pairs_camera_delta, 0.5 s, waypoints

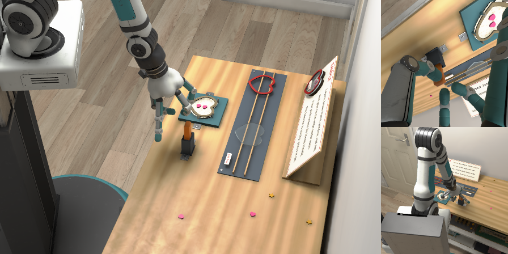R -29 -41 1677, 38 71 59, 90 -15 -40, 24, tips 0 -20 133, 113 -37 129, 12 16 133, -11 16 133, -111 -36 131. Base. Camera 1273, -1 -71 -70

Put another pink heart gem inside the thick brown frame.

position x=-15 y=+146 z=-135 rotation rx=-2.0 ry=-12.1 rz=+8.2 grip=+1 thumb thumb_x=+0 thumb_y=+0 thumb_z=-1 index index_x=+0 index_y=+0 index_z=+0 middle middle_x=+0 middle_y=+0 middle_z=+0 ring ring_x=+0 ring_y=+0 ring_z=+0 little little_x=-2 little_y=-1 little_z=-2 | base forward=+0 left=+0 turn_left=+0.0
